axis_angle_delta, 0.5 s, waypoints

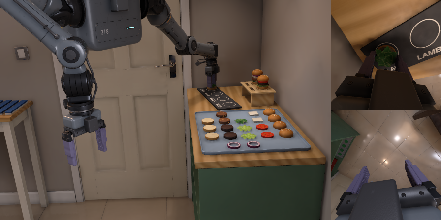R 353 -401 1045, 0 0 -100, 0 -100 0, 94. L -32 837 904, 1 0 -100, 16 -99 0, 54. Base. Camera 1095 -907 1460, -62 71 -33, 76 64 -6

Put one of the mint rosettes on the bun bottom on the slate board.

right position: 0.0 -0.1 0.0; rotation: -0.98 0.17 0.14 0.1
left position: 0.0 0.0 -0.2; rotation: 0.63 0.75 0.20 0.5; gripper: 6.6
base: 0.0 0.0 0.0
